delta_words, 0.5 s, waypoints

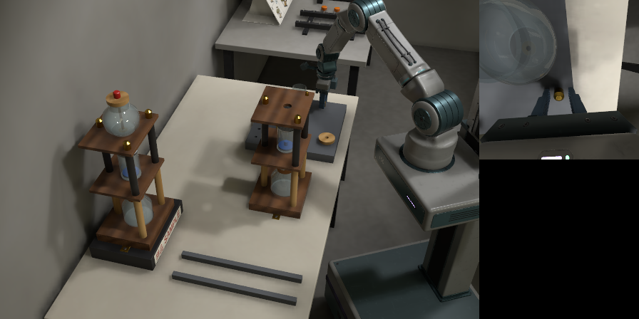R 303 1310 1908, 0 100 1, 33 -1 95, 36. Base. Camera 1325, -1 64 77, 100 2 0

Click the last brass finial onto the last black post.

R up 12 near 1 close 25 B500500500
